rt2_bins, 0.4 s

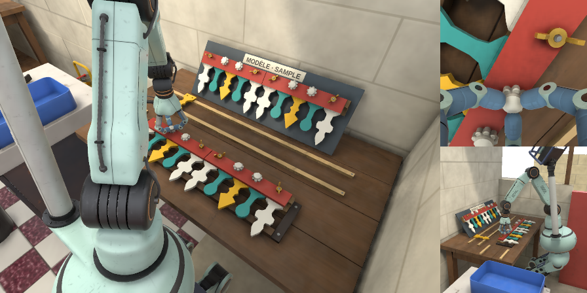R 313 251 47, -1 0 -100, 100 -1 -1, 18, tips 0 -18 132, 15 8 133, -14 8 133. Base. Camera -145 -326 676, 55 43 -71, 60 -80 -2

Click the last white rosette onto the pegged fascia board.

0 128 128 115 128 128 128 249 128 128 128 128 128 128 128 128 128 128 128 128
